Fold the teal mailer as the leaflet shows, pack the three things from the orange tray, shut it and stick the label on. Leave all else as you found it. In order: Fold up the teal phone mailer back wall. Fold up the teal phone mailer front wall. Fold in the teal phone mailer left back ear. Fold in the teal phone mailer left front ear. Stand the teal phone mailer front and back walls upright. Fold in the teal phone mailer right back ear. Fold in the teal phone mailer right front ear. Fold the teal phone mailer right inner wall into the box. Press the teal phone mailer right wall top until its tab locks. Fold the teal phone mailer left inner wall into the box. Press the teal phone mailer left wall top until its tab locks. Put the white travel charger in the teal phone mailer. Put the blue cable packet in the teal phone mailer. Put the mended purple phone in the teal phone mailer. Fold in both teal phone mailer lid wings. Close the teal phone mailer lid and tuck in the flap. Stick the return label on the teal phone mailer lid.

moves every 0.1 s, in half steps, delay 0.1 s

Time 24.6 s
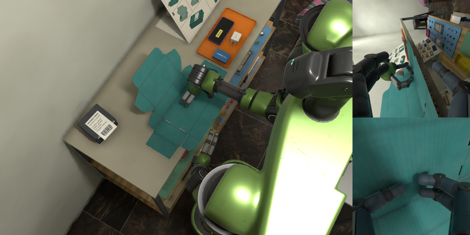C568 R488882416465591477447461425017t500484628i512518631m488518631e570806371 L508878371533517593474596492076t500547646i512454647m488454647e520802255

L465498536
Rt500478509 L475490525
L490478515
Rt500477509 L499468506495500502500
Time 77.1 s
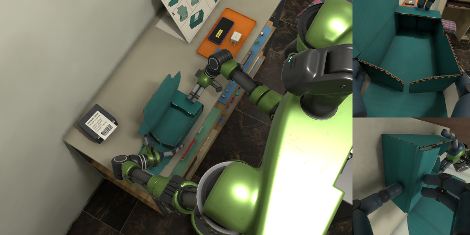C568 R489870410441563449484429431028t500478628i512525630m488521630e579805362 L463875371544541580588500452126t500578641i512419641m488421642e480798298

R496518498572530484500m500499500 Lt500512495i500492496m500490495
R496524500568530482500t500501500i500496500m500498500 Lt500511495m500494496
R493532501563530479500t500498502i500498501m500501501 Lt500507496m500498498
R490538502557528478500i500500501m500500501 Lt500501499i500501500m500501500
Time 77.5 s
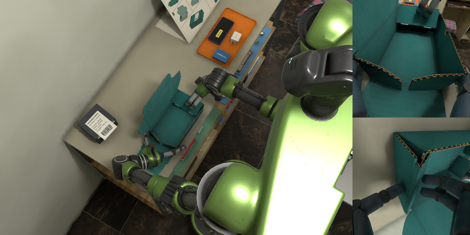C568 R489873410444581486466461414026t500479628i512524630m488520630e588804362 L463875370544541580588500452126t500590637i512411638m488413639e480798298

R492540502549526476500t500501500i500498499m500499500 Lt500497501i500503501m500502501
R494536503542524477500t500506497i500495498m500496498 Lt500496502i500503502
R498524504530518482500t500509496i500493497m500494498 Li500502501
Rt500507497m500495498 Lt500498501
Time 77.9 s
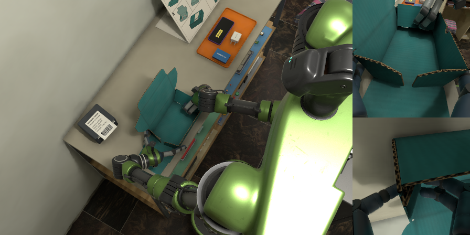C568 R488880411455588515450489414025t500480628i512523630m488520630e584805368 L463875371544541580588500452126t500588638i512413639m488414639e480798298

hold
Rt500503500i500497500
R501506498t500502500i500499500m500498500 Lt500499500i500501501
R501506498500500500500t500501500m500499500 Li500502501
